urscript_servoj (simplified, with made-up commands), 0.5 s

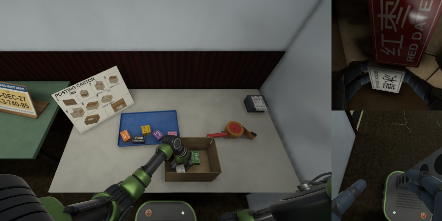R joints -106 -58 125 30 -100 -13, -37 -286 115, -59 2 -81, -19 97 15, 67, tips 0 -43 145, 12 41 146, -12 41 147. L joints -37 7 75 38 -72 134, 338 -84 33, -37 7 -93, 13 -98 -12, 44, tips 0 31 145, 12 -29 146, -12 -29 146. Torso joints 724. Base. Head 0 55. Camera 104 -2 959, 57 0 -82, 0 -100 0
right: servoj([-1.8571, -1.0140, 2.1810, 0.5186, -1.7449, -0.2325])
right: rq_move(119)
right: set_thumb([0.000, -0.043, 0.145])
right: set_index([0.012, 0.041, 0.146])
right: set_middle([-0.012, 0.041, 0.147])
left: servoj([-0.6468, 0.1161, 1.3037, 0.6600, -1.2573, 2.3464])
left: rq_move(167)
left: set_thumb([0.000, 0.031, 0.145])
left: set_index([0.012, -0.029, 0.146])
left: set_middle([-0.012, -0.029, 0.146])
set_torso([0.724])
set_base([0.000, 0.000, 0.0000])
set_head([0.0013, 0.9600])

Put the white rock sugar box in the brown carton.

right: servoj([-1.8512, -1.0139, 2.1809, 0.5157, -1.7478, -0.2375])
right: rq_move(117)
right: set_index([0.012, 0.042, 0.146])
right: set_middle([-0.012, 0.042, 0.147])
left: servoj([-0.6481, 0.1164, 1.3042, 0.6592, -1.2584, 2.3489])
left: rq_move(156)
left: set_thumb([0.000, 0.035, 0.145])
left: set_index([0.012, -0.033, 0.147])
left: set_middle([-0.012, -0.033, 0.146])
set_base([0.000, 0.000, -0.0002])
set_head([0.0025, 0.9603])
